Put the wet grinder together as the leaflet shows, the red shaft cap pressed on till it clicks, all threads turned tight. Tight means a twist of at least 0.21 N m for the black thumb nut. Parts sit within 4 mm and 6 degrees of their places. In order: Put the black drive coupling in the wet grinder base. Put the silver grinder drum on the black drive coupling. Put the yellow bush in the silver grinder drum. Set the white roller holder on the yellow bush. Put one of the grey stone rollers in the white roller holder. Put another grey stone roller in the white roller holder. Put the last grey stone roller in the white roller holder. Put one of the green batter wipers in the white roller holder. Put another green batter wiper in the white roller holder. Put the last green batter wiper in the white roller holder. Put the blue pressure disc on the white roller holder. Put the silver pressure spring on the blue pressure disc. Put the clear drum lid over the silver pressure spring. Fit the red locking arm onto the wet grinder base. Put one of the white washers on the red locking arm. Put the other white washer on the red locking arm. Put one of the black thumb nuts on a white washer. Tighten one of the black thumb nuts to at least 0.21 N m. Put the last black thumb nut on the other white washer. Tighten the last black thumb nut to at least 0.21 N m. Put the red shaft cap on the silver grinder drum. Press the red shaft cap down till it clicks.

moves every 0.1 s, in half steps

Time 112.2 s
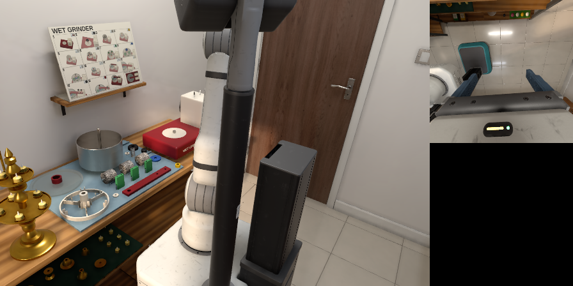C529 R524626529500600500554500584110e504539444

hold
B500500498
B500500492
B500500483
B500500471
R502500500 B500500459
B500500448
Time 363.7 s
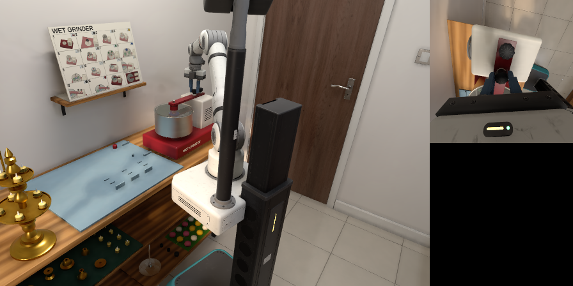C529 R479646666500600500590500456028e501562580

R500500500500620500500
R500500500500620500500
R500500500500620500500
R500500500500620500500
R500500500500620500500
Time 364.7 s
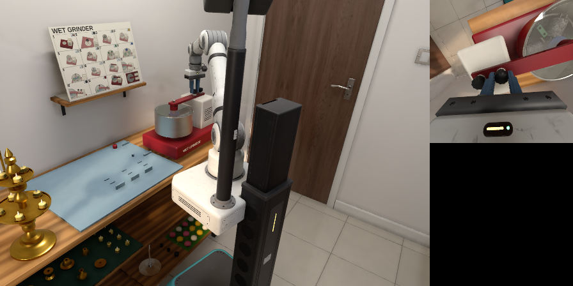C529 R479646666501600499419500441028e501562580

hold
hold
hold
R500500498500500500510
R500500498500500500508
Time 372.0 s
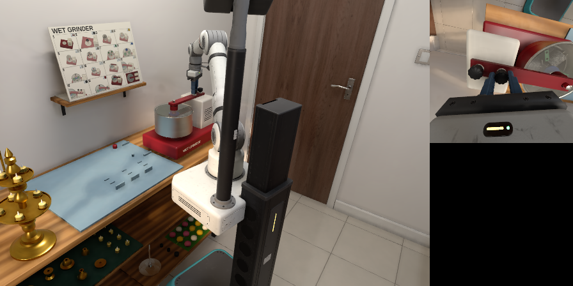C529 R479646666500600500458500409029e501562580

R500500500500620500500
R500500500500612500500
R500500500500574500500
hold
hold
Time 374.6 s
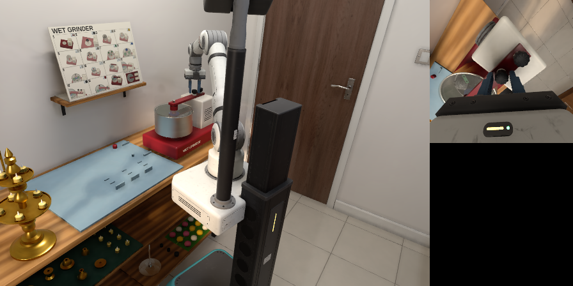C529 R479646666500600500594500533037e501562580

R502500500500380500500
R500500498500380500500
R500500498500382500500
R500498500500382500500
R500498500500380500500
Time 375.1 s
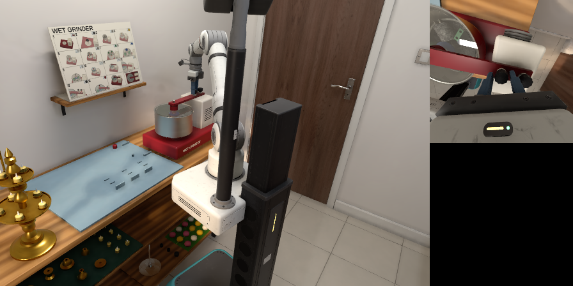C529 R479646666500600499520501598037e501562580

R500500500500380500500
R500500500500380500500
R500500500500380500500
R500500500502380500500
R500500500502382500500
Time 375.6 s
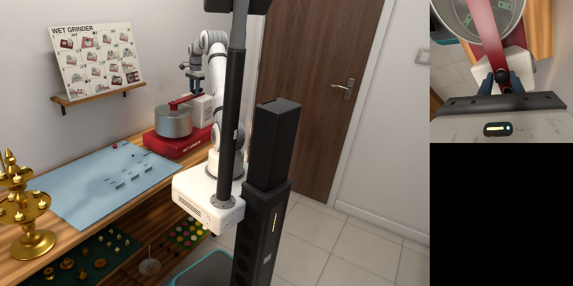C529 R479646666500600500426500567037e501562580

R500498500500382500500
R500498500500380500500
R500500500500404500500
R500500498500450500500
R500500500500486500500
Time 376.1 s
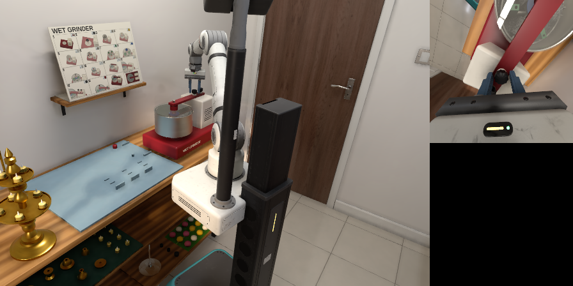C529 R479646666500600499400500499037e501562580

R500500500
R500500500500500500480
hold
hold
hold
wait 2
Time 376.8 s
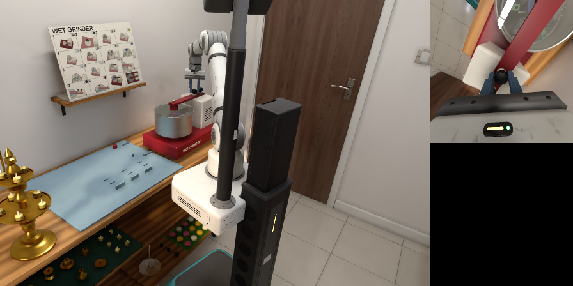C529 R479646666500600499400500499029e501562580

R500500500500546500500
R500500500500592500500
R500500500500618500500
R500500500500620500500
R500500500500620500500
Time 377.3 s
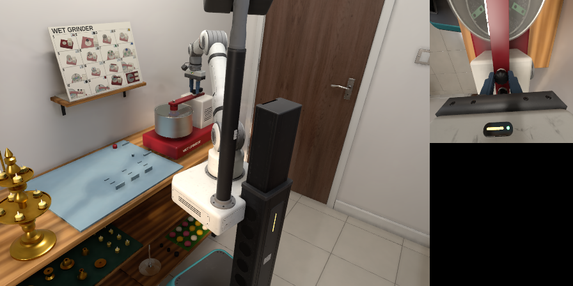C529 R479646666500600499424500564029e501562580

R500500500500620500500
R500500500500620500500
R500500500500620500500
R500500500500620500500
R500500500500620500500
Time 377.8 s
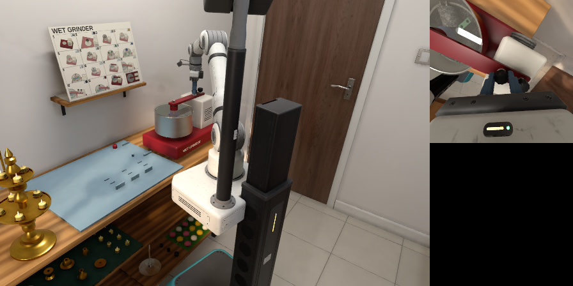C529 R479646666500600500517500599029e501562580

R500500500500618500500
R500500498500618500500
R500500498500620500500
R500500498500620500500
R500500498500620500500
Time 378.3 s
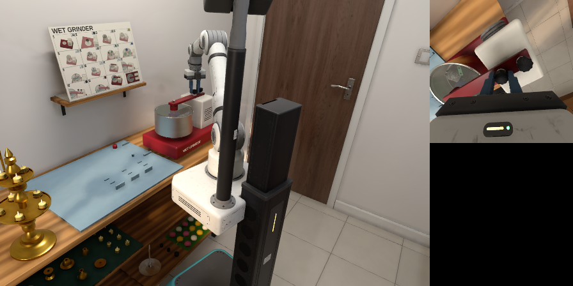C529 R479646666500600500593500536029e501562580

R500500498500620500500
R500500498500620500500
R500500498500620500500
R500500498500620500500
R500500498500620500500
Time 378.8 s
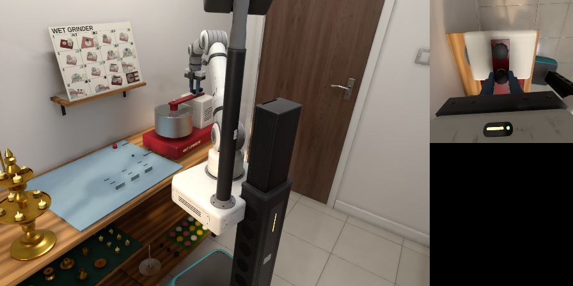C529 R479646666500600500579500438029e501562580

R500500498500620500500
R500500498500620500500
R500500500500620500500
R500500500500620502500
R500500500500620502500
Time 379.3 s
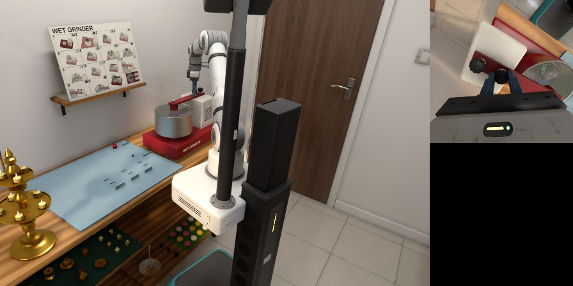C529 R479647666500600500487500401029e501562580

R500500500500620500500
R500500500500618500500
R500500500500612500500
R500500500500574500500
hold
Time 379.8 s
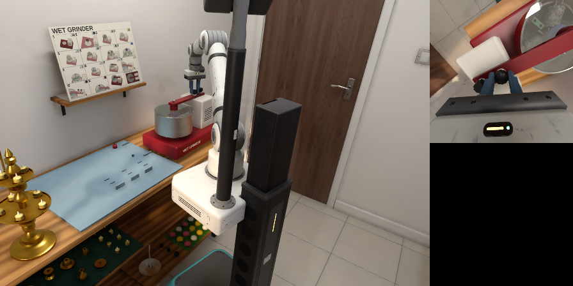C529 R479647666500600500413500451029e501562580

R500500500500506500500
hold
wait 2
R500500500500500500510
R500500500500500500507
hold
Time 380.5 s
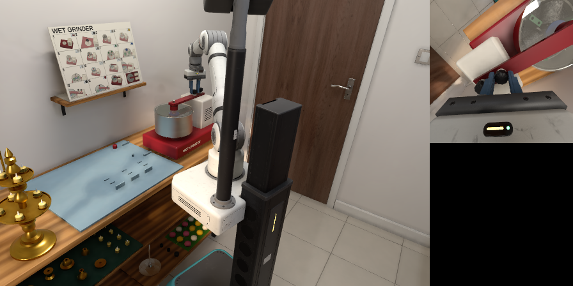C529 R479647666500600500412500453029e501562580

hold
hold
hold
R500500500500474500500
R500500500500430500500
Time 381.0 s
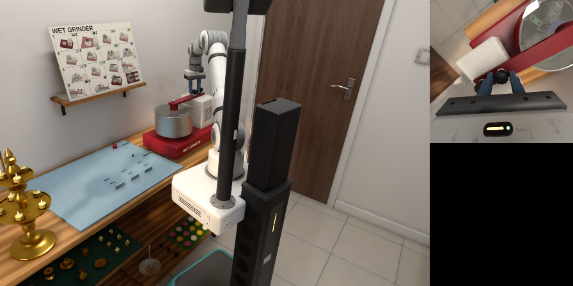C529 R479647666500600500414500449036e501562580

R500500500500396500500
R500498500500384500500
R500498498500380500500
R500500498500380500500
R500500500500380500500
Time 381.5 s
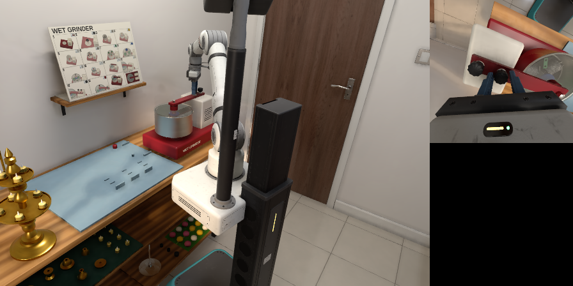C529 R479647666500600500494500400036e501562580

R500500500500382500500
R500500500500380500500
R500500500500380500500
R500498500500380500500
R500500500500382500500
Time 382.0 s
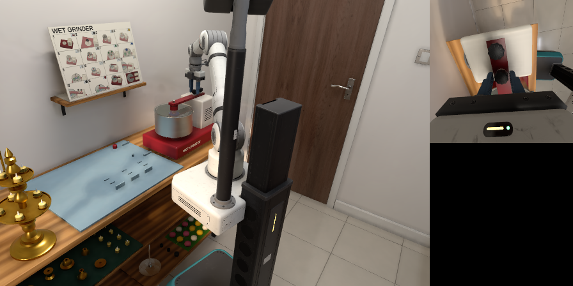C529 R479647666500600500583500444036e501562580

R500500500500382500500
R502500500500380500500
R502498500500380498500
R500498498500380498500
R498500498500380500500
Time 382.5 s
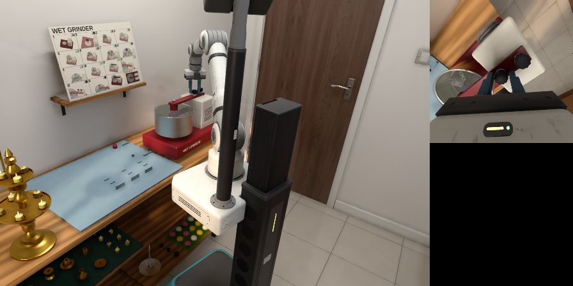C529 R479647666500600500591500542036e501562580

R500500500500380500500
R502500500500382500500
R500500500500382500500
R500500500500380500500
R500500500500380500500
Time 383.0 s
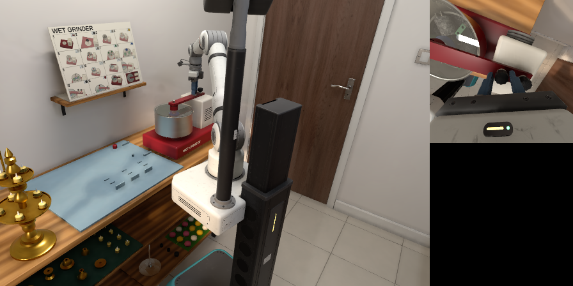C529 R479647666500600500510500599036e501562580

R500498500500380500500
R500498500500382500500
R500500500500382500500
R500500500500380500500
R500500500500380500500
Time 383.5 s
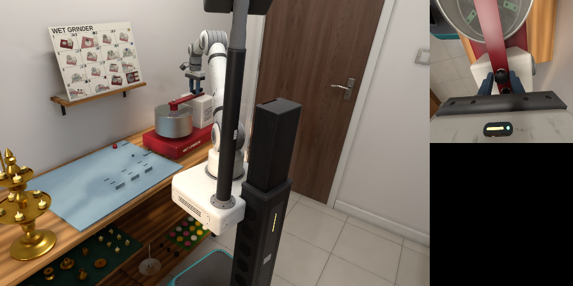C529 R479647666500600499420501560036e501562580

R500500500502380500500
R500500500502406500500
R500498498500450500500
hold
R500500500500498500500
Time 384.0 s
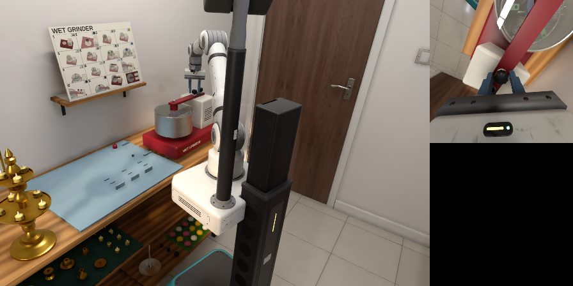C529 R479647666500600499400500500036e501562580

R500500500500500500480
hold
hold
hold
R500500500
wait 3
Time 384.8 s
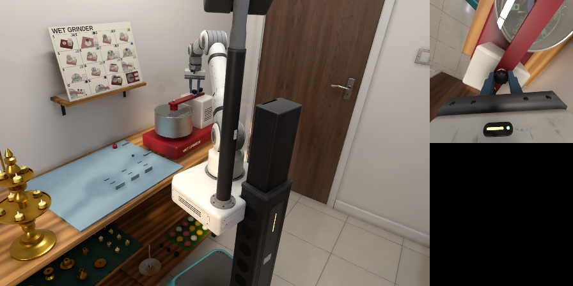C529 R479647666500600499400500500029e501562580

R500500500500544500500
R500500500500586500500
R500500500500610500500
R500500500500612500500
R500500500500614500500
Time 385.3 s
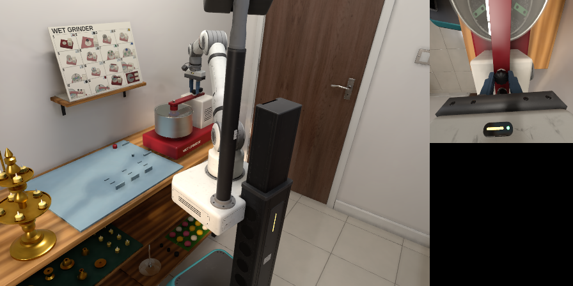C529 R479647666500600499421501562029e501562580

R500500500500612500500
R500500500500612500500
R500500500500612500500
R500500500500612500500
R500500500500612500500
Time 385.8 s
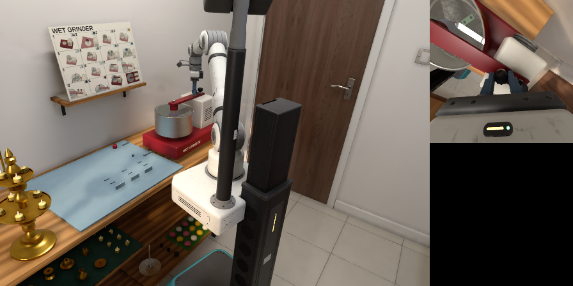C529 R479647666500600499507501600029e501562580

R500500500500614500500
R500500498500614500500
R500500498500612500500
R500500498500612500500
R500500498500612500500
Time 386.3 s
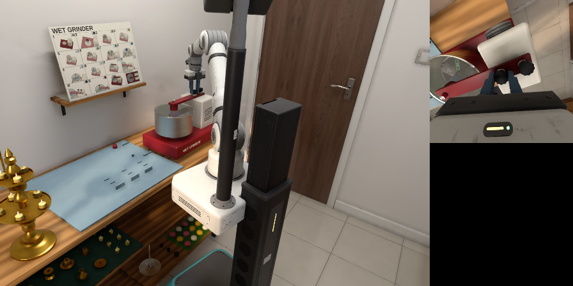C529 R479647666500600500586500550029e501562580

R500500498500612500500
R500500498500612500500
R500500498500612500500
R500500498500612500500
R500500498500614500500
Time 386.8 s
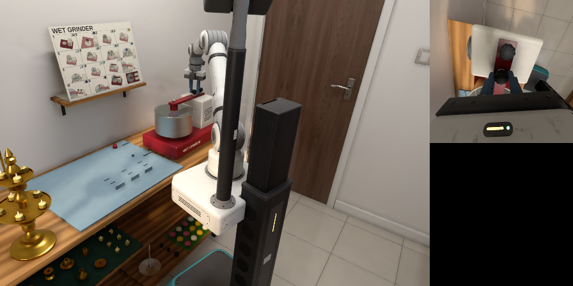C529 R479647666500600500591500458030e501562580

R500500500500616500500
R500500500500608500500
R502500500500570500500
R500500500500532500500
R502500500
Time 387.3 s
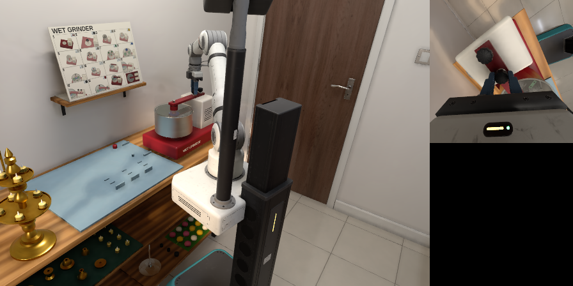C529 R479647666501600500543499410029e501562580

hold
hold
hold
R502500500500538500500
R502500500500568500500
R500500500500558500500
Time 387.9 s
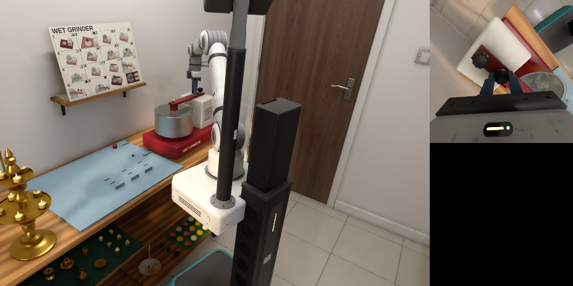C529 R479647666501600500516500401030e501562580

hold
R498500500500506500500
hold
hold
R500500500500500502510
R500500500500500502507
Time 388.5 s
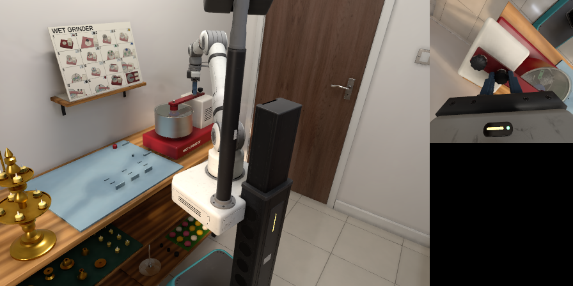C529 R479647666500600500512500401029e501562580

hold
hold
hold
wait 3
R500472498
R498446498
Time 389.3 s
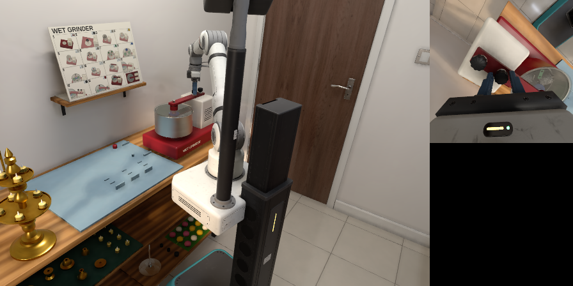C529 R479646666500600499512499401036e501562580

R488434490500492498500
R473444479501484496500
R453464467501472494500
R442484458501464494500
R435502452501460494500
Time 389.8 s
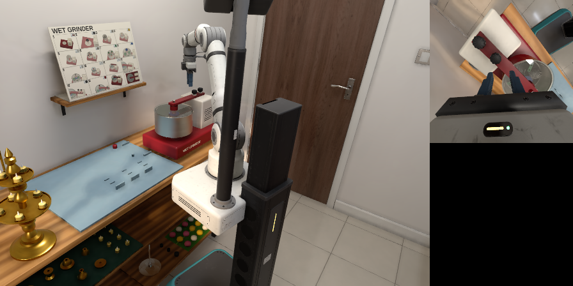C529 R471634660503600501529500404036e498558573

R433512452503458494500
R433518452503458494500
R433520452503458494500
R433522454503458494500
R433524454505458495500
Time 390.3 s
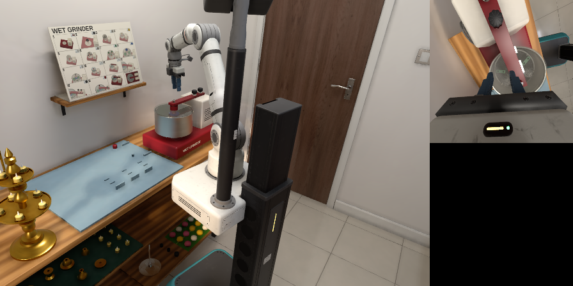C529 R454638648507600505561500421036e491554566

R431526452505460495500
R431526452505460495500
R431526452505460497500
R433526452505458497500
R433528452505458497500
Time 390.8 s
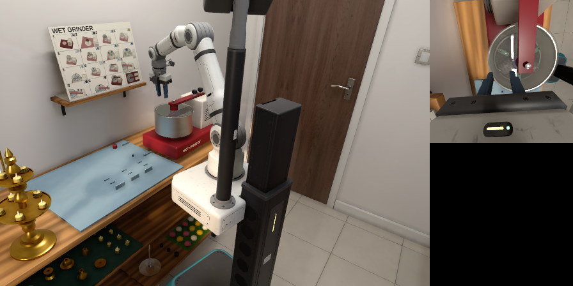C529 R437645636508599513585499447036e484553559

R433532454507458497500
R435538456506460499500
R438542457506460499500
R440546457506458499500
R442552460506458499500
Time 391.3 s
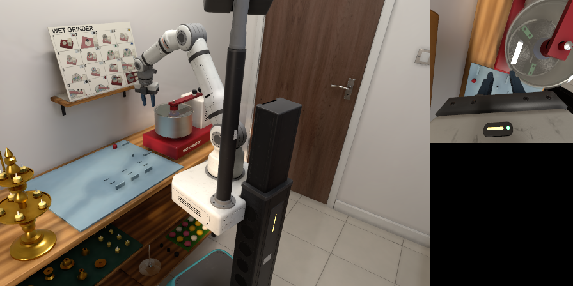C529 R421655625504598521598500481036e477554555

R443558464506460499500
R443564468506460499500
R440570471506458501500
R437574475506458501500
R434576481506458503500
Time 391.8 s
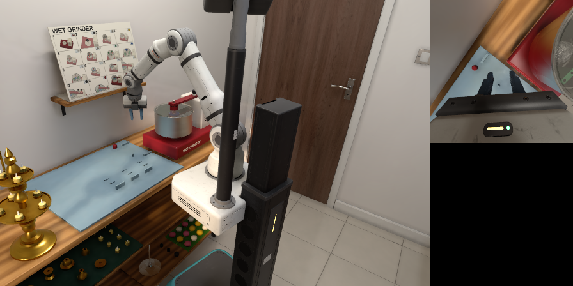C529 R406671617496597526598499517036e467560555

R432578484508458503500
R427580485508458503500
R425582487506460503500
R425582489506462503500
R430576494506464503500
